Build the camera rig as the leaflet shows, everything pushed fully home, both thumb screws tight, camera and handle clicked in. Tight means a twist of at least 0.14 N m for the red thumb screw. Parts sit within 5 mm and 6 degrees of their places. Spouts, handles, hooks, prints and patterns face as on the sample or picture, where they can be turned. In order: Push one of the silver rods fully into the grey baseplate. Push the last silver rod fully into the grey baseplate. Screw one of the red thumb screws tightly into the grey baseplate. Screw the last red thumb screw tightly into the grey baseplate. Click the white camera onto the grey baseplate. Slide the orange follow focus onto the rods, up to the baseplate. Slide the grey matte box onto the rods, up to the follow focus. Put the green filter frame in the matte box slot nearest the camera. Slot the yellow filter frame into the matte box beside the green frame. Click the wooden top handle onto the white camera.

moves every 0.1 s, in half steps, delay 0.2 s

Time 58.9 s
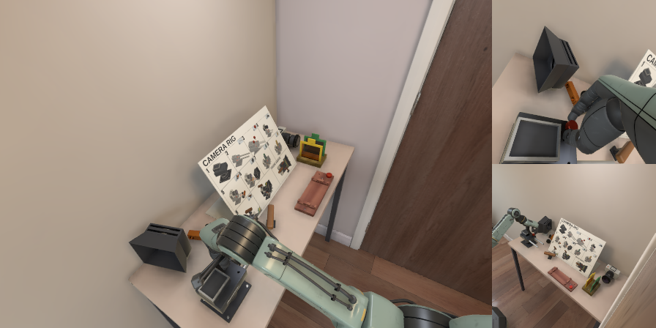C539 R468649335500600501445499583008t519537648i525573650m509554576r486551567e562623278

Rt501498500i500503500
Rt501497500i500504500
Ri500503500
Ri498501500m500499505r500498504
R502500499500498500500i497501500m500498508r500497507
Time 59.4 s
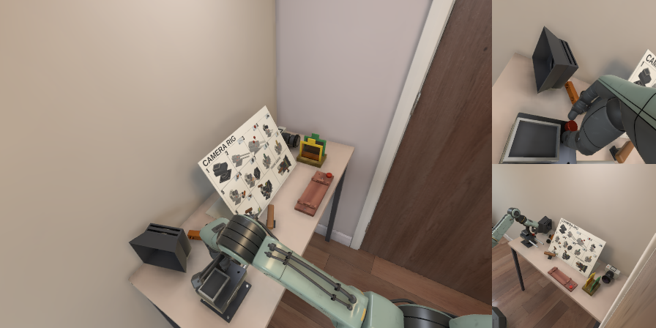C539 R468649335500600501445499583013t520533649i525577650m509554576r486551567e562623278

R502500499499494498500t499500500i496501500m500498509r500497508
R500500500499486498500m499500507r500499507
R500500500498470501500m499501505r500500505
R500500500498454501500m500500503r500501504
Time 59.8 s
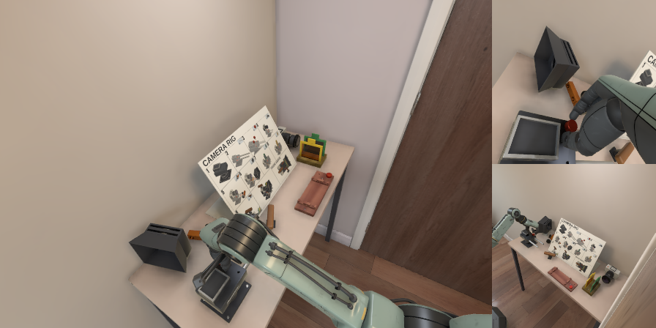C539 R469649335501600500442500581013t520533649i522578650m508552585r487548575e562623278

R500500500500440500500m500500502r500500502
R501500502500432500500i499500500r500500501
R501500502499428503500
R500500500498428501500m500500501
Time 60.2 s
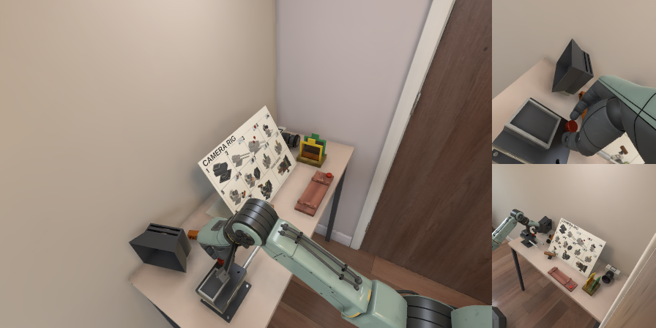C539 R469649335501600501415500553014t519533649i521579650m508552589r487548579e565624282

R502500499498428501500
R502500499498426501500
R500500500498426501500
R501500502498432501500
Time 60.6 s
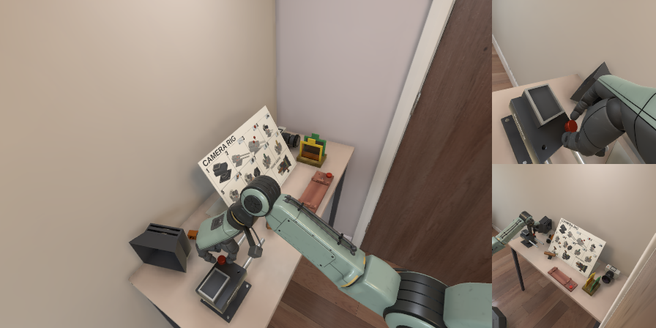C539 R469649335500600501400500501014t519533649i520579650m508552589r487548580e565621290

R501498502498444501500
R500498500498466501500
R499498498498486501500
R502500499
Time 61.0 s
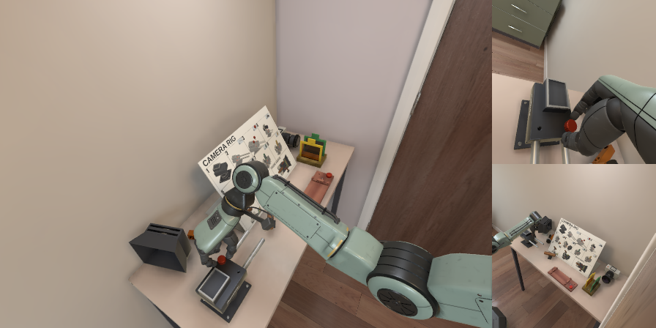C539 R469649335500600500409500458014t519533649i520579650m508552589r487548580e559610300

Rt500501500i500499500
Rt500505500i500496500
Rt500505500i501495500
Rt500505500i501494500
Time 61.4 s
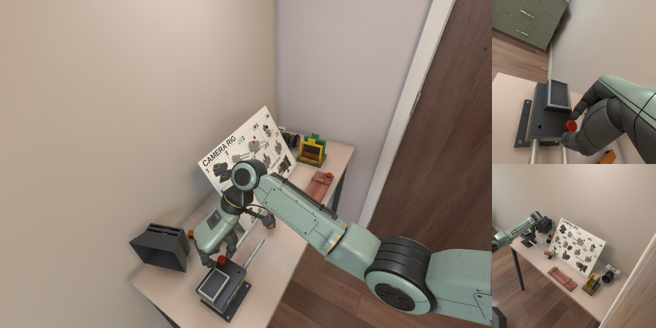C539 R469649335500600500412500452013t519533649i520579650m508552589r487548580e559608301

Rt500502499i500497499
Rt501516495i502484495m500500498r500500498
Rt503530489i505472488m500500496r500500496
Rt505536485i507466484
Rm500500496r500500496
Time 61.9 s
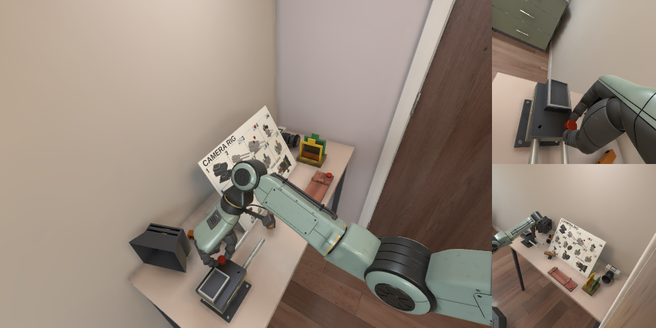C539 R469649335500600500412500452007t519537648i521574650m508552589r487548579e559609301

Rt505536485i507466484m500500496r500500497
Rm500500496r500500497
Rm500500496r500501497
Rt504535486i506467485m500500496r500501497
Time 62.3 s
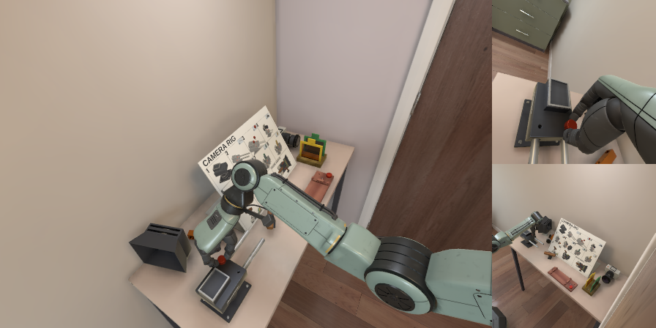C539 R469649335500600500412499452005t519538648i521573650m508552583r487548574e559609301

Rt504533487i506468486m500500496r500501497
R499498498502510499500
R499500498502526499500t504532487i505470486m500501497r500501498
R500500500500542500500t505531488i505471487
